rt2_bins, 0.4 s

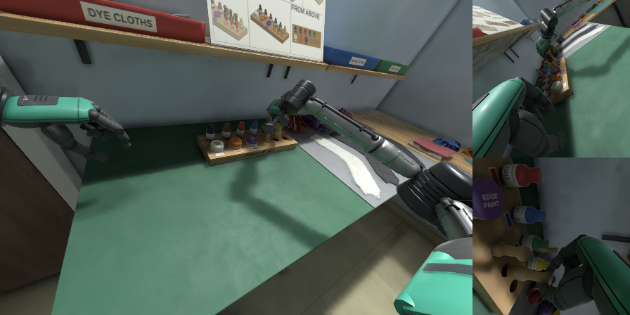R 651 -494 855, 11 -72 -68, 99 16 0, 8, tips 16 31 124, 16 63 125, 7 45 62, -10 43 56, -22 42 50. L 580 35 867, 5 -43 -90, -11 89 -43, 21, tips 15 -22 124, 15 -71 125, 6 -44 75, -10 -40 66, -22 -39 59. Base. Head -28 20. Camera 247 -44 1103, 64 -44 -63, -44 -88 17

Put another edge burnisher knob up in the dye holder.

0 127 127 122 129 126 128 255 128 128 128 128 128 128 128 128 128 128 128 128 128 128 128 128 128 128 128 128 128 200 128 128 128 128 128 128 128 128 128 128 128 128 128 128 128 128 128 128 128 128
